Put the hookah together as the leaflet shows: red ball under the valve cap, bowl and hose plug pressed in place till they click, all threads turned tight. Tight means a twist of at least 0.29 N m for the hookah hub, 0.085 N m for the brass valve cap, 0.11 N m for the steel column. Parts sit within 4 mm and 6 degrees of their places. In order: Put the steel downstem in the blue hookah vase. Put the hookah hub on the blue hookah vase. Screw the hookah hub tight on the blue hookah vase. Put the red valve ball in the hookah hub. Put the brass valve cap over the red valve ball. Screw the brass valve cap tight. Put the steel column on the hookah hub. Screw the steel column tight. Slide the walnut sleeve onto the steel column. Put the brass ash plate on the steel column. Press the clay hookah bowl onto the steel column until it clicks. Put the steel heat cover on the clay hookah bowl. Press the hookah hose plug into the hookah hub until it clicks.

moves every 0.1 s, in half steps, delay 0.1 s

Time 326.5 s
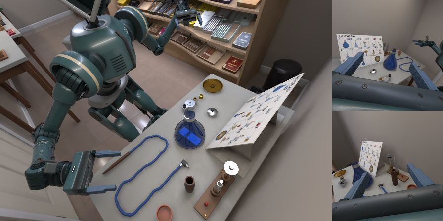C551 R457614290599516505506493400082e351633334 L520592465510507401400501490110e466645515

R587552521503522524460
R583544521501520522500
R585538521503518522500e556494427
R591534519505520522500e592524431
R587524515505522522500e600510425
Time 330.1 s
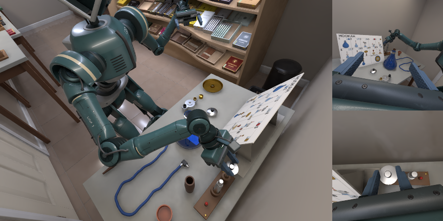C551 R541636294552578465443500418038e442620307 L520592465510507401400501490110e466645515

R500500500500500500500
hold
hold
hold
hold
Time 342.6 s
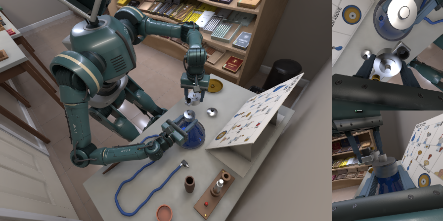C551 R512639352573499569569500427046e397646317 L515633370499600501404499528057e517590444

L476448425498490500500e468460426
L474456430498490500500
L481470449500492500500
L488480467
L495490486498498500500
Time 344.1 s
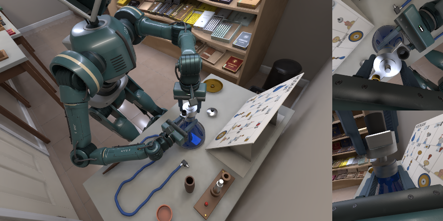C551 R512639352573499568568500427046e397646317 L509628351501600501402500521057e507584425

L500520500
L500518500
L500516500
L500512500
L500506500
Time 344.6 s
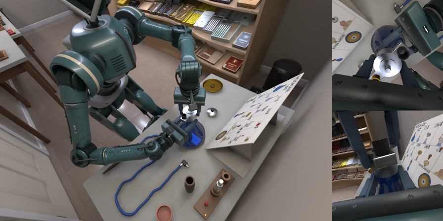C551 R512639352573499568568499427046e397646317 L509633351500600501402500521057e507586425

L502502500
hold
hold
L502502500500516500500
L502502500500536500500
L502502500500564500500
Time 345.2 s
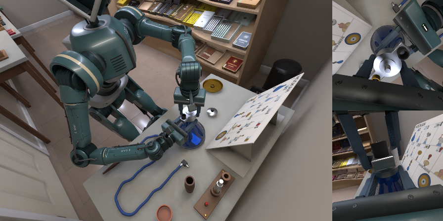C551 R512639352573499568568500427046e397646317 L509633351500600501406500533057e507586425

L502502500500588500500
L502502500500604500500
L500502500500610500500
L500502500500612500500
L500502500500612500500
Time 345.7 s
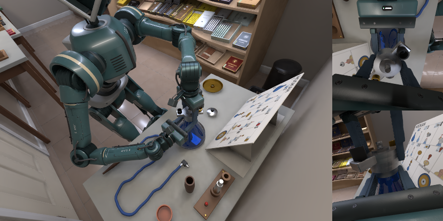C551 R512639352573499568568500427046e397646317 L509633351500600501471499596057e507585425

L500502500502612500500
L500502500502614500500
L500502500502612500500
L500502500502612500500
L500502500502608500500
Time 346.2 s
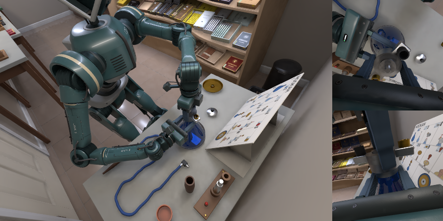C551 R512639352573499568568500427046e397646317 L509633350500600501569499573057e507584425

L500502500502600500500
L500502500502576500500
L500502500502548500500
L500502500502524500500
L500504500500508500514
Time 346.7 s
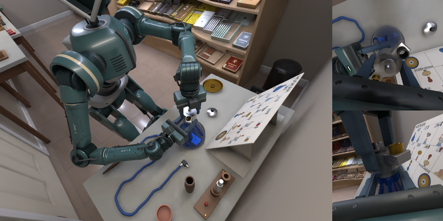C551 R512639352573499568568500427046e397646317 L509633350500600501598500521057e507583425

hold
hold
hold
L500498500
L500486500500492500500
L500472500500482500500e498492498
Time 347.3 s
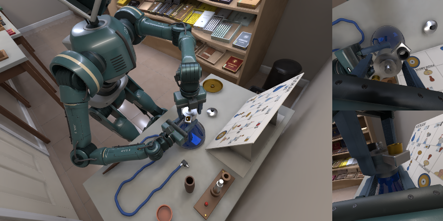C551 R512639352573499568568500427046e397646317 L509634350500600501598500521071e507583425

L500458500500466500500e496488494
L500452500500448500500e496478496
L500462500500426498500
L500482500500408500500
L500496500500396500500
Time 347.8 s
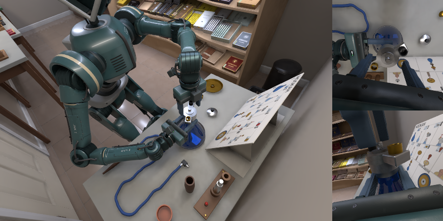C551 R512639352573499568568500427046e397646317 L509624350501600501576499564071e506579424

L502500500500390500500
L500500500500388500500
L500500500500388500500
L500500500500388500500
L500500500500390500500
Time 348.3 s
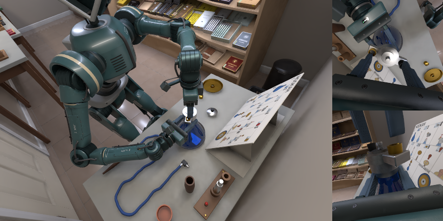C551 R512639352573499568568500427046e397646317 L509623350500600501485499599071e506579424

L500500502500390500500
L500500502500390498500e500508498
L502500500500388498500
L500502498498388500500
L502500500498388500500
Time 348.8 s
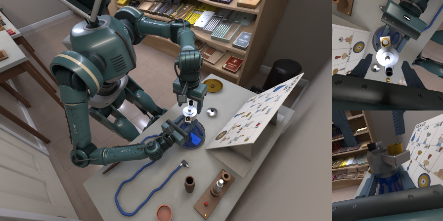C551 R512639352573499568568500427046e397646317 L509623350500600502407500537071e506580424

L500500502500388500500
L500500500500390500500
L500500500500390498500
L500500500500390498500
L500500500500388500500
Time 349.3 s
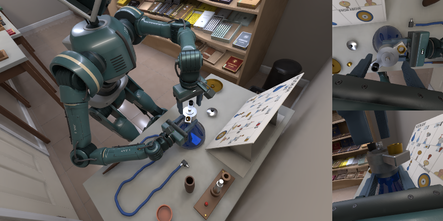C551 R512639352573499568568500427046e397646317 L509623350500600501421501439071e506580424

L500500500500388500500
L500500502500388500500
L500500502500388500500
L502500500500388500500
L500500500500388500500
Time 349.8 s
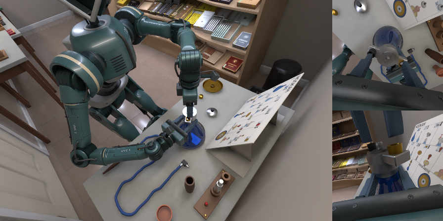C551 R512639352573499568568500427046e397646317 L509623351500600501513501401071e506580424

L500502500500390498500e500492500
L500508500500396498500
L500516500500406500500
L500534502500428500500
L502546502500448500500
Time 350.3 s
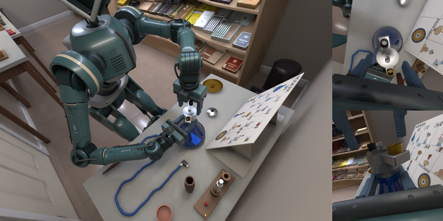C551 R512639352573499568568500427046e397646317 L509626350500600502588501452071e507581425

L500542500500468500500
L500528500500482500500
L500514500500492500500
L500504500498498500460
L500500500498500500460
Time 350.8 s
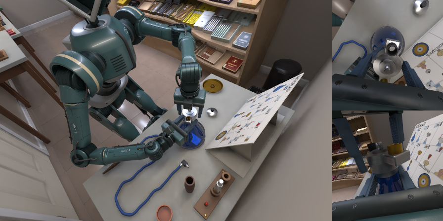C551 R512639352573499568568500427046e397646317 L509634351500600502596500472070e507585425

L500500500500500500460
L500500500500500500460
L500500500500500500490
L500500500500500500490
L500500500500500500490
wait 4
L500500500500516500500
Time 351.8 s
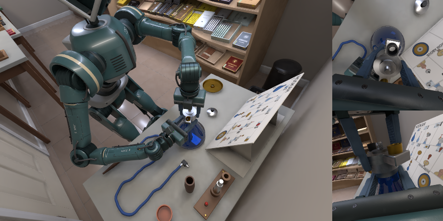C551 R512639352573499568568500427046e397646317 L509634351500600501596500472057e507585425

L500500500500538500500
L500500500500566500500
L500500500502592500500
L500500500502606500500
L500500500502612500500
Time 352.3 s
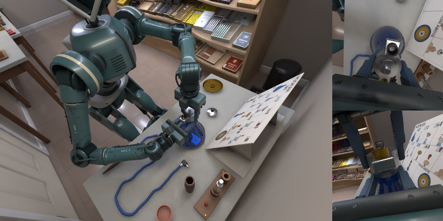C551 R512639352573499568568500427046e397646317 L509634351501600501558501419057e507584425

L500500500502616502500
L500500500502616502500
L500500500502614500500
L500500502502616500500
L500500502502616500500
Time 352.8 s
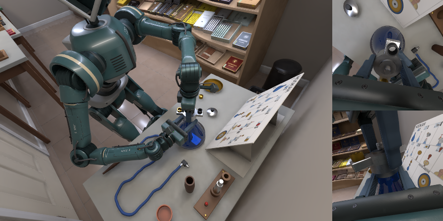C551 R512639352573499568568500427046e397646317 L509634350500600501457501410057e507584425

R500502502 L500500502502616500500
L500500502502614500500
L500500502502614500500
L500500502502616500500
L500500502502614500500
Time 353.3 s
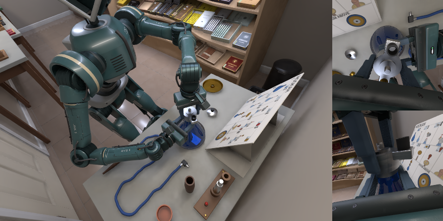C551 R512639352573499568568500427046e397646317 L509634350500600501400500495057e507583425

L502500502502614500500
L502500502500614500500
L502500502500614500500
L502500502502616500500
L502500502502616500500
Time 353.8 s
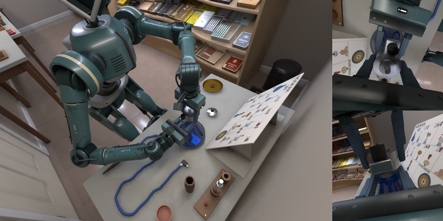C551 R512639352573499568568500427046e397646317 L509634350500600501448499585057e507583425

L502500502500616500500
L502500500502614500500
L502500500502614500500
L502500500502614500500
L502500500502614500500
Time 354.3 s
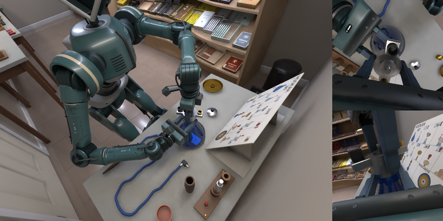C551 R512639352573499568568500427046e397646317 L509635351500600501550499587057e507582426

L502500500502612500500
L502500500502604500500
L502500500500578500500
L502500500500550500500
L502500500500524500500
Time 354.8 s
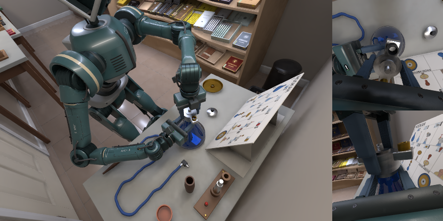C551 R512639352573499568568500427046e397646317 L509635351500600501597500524057e507582425

L502500498500508500514
hold
hold
L498500500
L498498500500498500500
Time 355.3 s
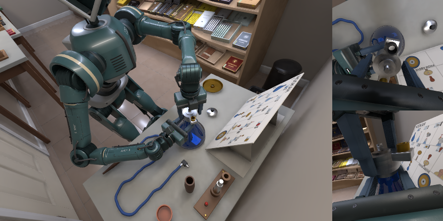C551 R512639352573499568568500427046e397646317 L509635350500600501598500520071e507582425

L500488500500492500500
L500474500500484500500
L498458500500466500500
L498450500500448500500e496482498
L500464500500426500500
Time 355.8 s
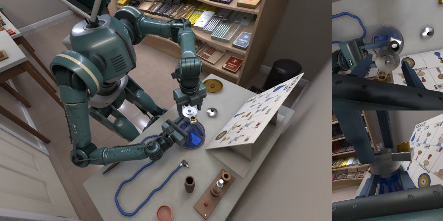C551 R512639352573499568568500427046e397646317 L509626350500600501590499544071e507578425

L500484500500408500500
L500494500500396500500
L500498500500392498500
L502500500500390498500
L502500500500388500500
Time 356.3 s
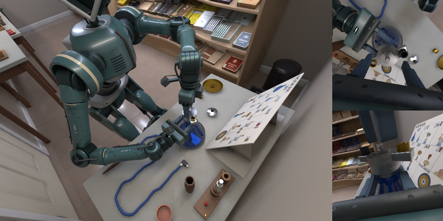C551 R512639352573499568568500427046e397646317 L509624350501600502517498598071e506577425

L500500500498388500500
L500500500500390500500
L500500502500390500500
L500500502500390500500
L500500500500388498500
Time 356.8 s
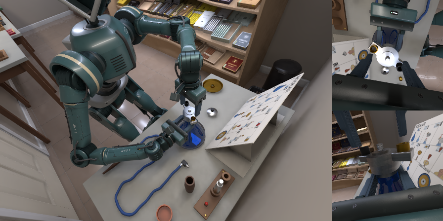C551 R512639352573499568568500427046e397646317 L509624351500600502424499565071e506577425

L500500500500388498500
L500500500498390500500
L502500500498390500500
L500502500500390500500
L498502500500390500500
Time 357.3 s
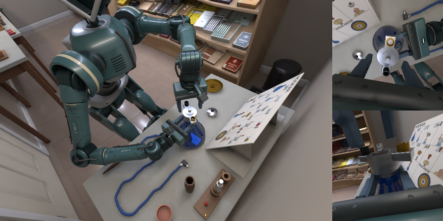C551 R512639352573499568568500427046e397646317 L509624351500600501405500468071e506576425

L500500500500388500500
L502498500500390500500
L500500500500390498500
L500500500500390498500e500506502
L500500500500390500500
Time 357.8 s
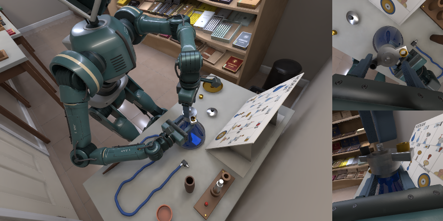C551 R512639352573499568568500427046e397646317 L509624351501600501479501402071e506576425

L500500500500388500500
L500500500500388500500
L500502500500390500500
L500508502500398500500
L500516500500408498500
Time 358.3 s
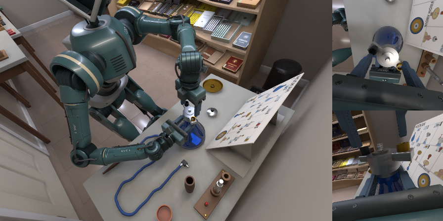C551 R512639352573499568568500427046e397646317 L509625351500600502572501430071e506576425

L500532500500428500500
L500546500500448500500
L502542502500468500500
L500528502500482500500
L500514500
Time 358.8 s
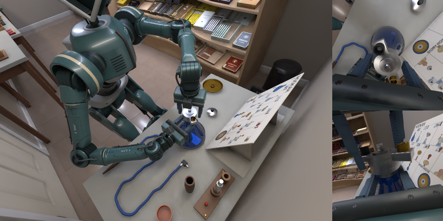C551 R512639352573499568568500427046e397646317 L509634351500600502595501468071e507581425

L500504500500498500460
L500500500500500500460
L500500500500500500460
L500500500500500500460
L500500500500500500490
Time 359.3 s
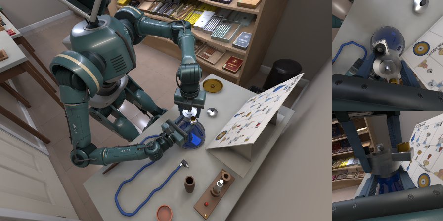C551 R512639352573499568568500427046e397646317 L509635351500600502595501469057e507581425

L500500500500500500490
L500500500500500500490
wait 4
L500500500500516500500
L500500500500534500500
L500500500500562500500
L500500500500586500500
L500500500500602500500
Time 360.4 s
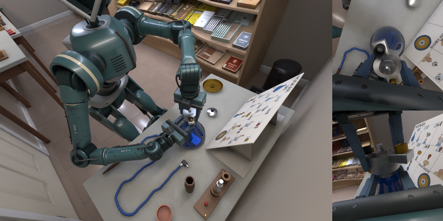C551 R512639352573499568568500427046e397646317 L509635351500600502579501439057e507581425

L500500500500608502500
L500500500500610502500
L498500502500610502500
L498500502502610500500
L500500502502610500500
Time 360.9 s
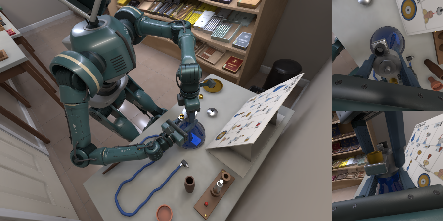C551 R512639352573499568568499427046e397646317 L509635350500600501491501400057e507581426

L500500502502610502500
L500500502502610500500
L500500502502610500500
L500500502502610500500
L500500502502610500500
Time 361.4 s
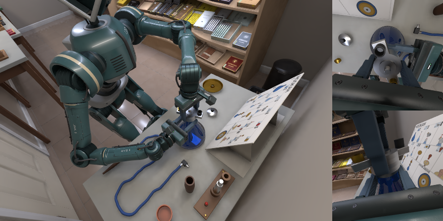C551 R512639352573499569569500427046e397646317 L509635350500600501410500456057e507581425

L500500502502610500500
L500500502502610500500
L502500502502610500500
L502500502502610500500
L502500502502604500500
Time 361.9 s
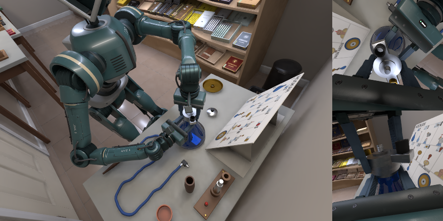C551 R512639352573499568568500427046e397646317 L509635350500600501416500555057e507582425

L502500502502590500500
L502500502502574500500
L504500502502556500500
L504500502502542500500
L504500500502528500500
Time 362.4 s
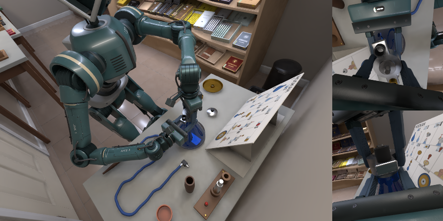C551 R512639352573499568568500427046e397646317 L509635350500600501472499596057e507582426

L504500500502518500500
L502500500
hold
hold
L502500500500506500521
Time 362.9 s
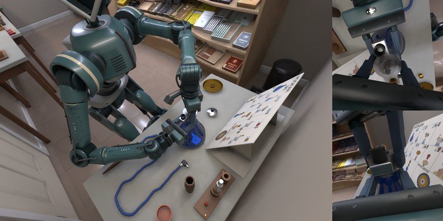C551 R513639352575499567567500425046e397646318 L509635351500600501480499598057e507582426

hold
L500500498
hold
hold
hold
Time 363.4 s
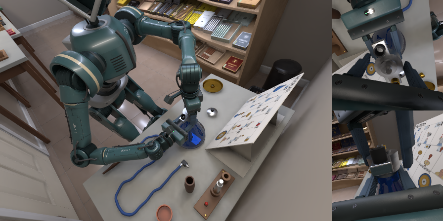C551 R512639353573499569569500427046e398646317 L509635351500600501482499598078e507582425

L500500500
hold
hold
R498502498498500500530
hold
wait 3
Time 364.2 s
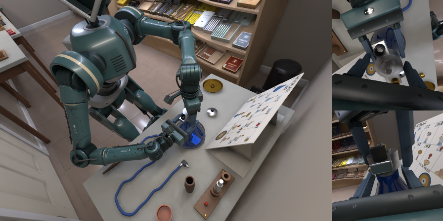C551 R512639353573500569569499427073e397646317 L509635351500600501482499598078e507582425

hold
hold
hold
R494496494 L500492500
R485494483502502502500 L500480500
R468492470 L500460500
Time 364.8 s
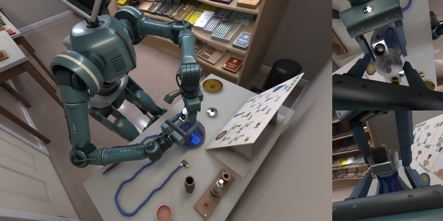C551 R511639351573500568568500427076e396645316 L509633351500600501482499598078e507581425

R456490458 L498444500
R457486448498500502500 L500436500500498498500
R471486442494500506460 L504436502498494498500
R495488438489502509460 L512442507494484498500
R520490433487506515460 L523452511490470495500
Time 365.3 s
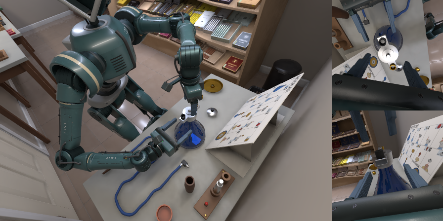C551 R502635337574506567568500426067e388638310 L510617351501600499477501597078e507572426

R546488428483508519462 L535466516486456495500
R562490421479508525500 L543478520480444495500
R565498417477508527500 L551488527474432497500
R557506415476510529500 L556494529468426498500
R541516412478510529500 L558500531466422502500e536518574
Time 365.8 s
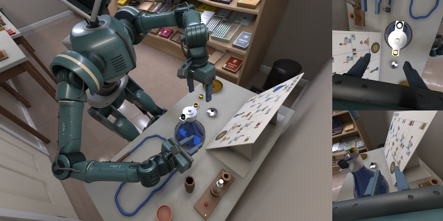C551 R517634316574535558562500422029e403624298 L522612357511598482430520568078e515570442

R527524409478510529500 L558504531464422506500e532528576
R511536408480510529500 L558508529462424508500
R497544408480510527500 L560510531459424512500
R483556407480508527500 L558514531459426516500
R473562404480508527500 L558516531457430518500
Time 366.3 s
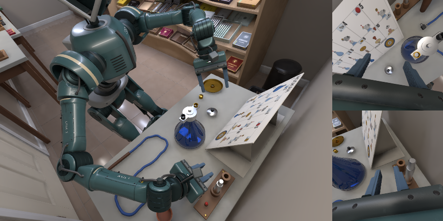C551 R519644291565562543555501417029e414617295 L538614366524588460403524496078e522578462

R469562406482508527500 L554516529457436518500
R469556414485508525500 L551516527459444520500
R475542437489506519500 L537512518469460516500
R486526461491504512500 L523506511481474509500
R493514482 L510502505492488504500
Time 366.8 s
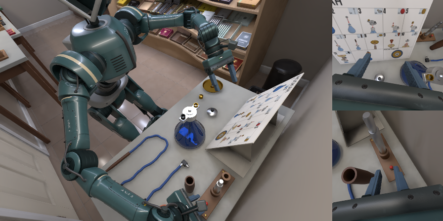C551 R512657272554578532550501413029e419614294 L549617371533578446414502450078e522587475

hold
L500500500500500500500
L500500500
R502502500
R510514505
R519528511
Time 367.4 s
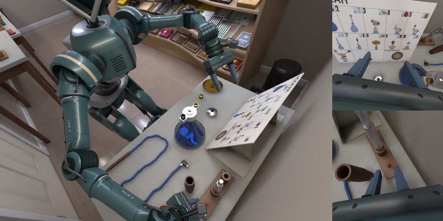C551 R512658271553579531550500413029e420614295 L550617372534577446414501448078e522588475

R525534513
R525534513
R523534513
R519530511
R516522507
